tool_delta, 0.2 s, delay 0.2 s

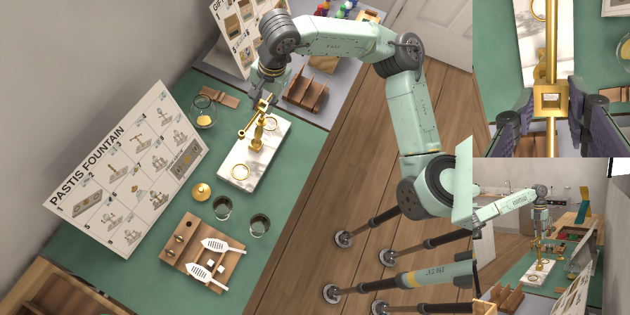R 104 706 503, -1 100 1, -84 -2 54, 31. Base. Camera 961, 4 90 44, 100 -4 0

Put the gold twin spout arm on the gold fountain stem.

R506491503501500492469 B500500500
